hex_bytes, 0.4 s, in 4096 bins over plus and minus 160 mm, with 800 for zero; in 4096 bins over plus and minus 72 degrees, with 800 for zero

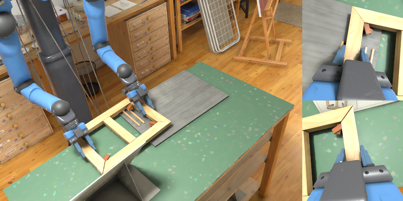R -393 981 827, 42 79 -46, -74 0 -67, 45. L -129 981 1065, 42 79 -46, -74 0 -67, 45. Base. Camera 1028, -7 65 75, 99 11 0

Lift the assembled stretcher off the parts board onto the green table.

800800800800800800A1A800800800800800800A188007A47FF
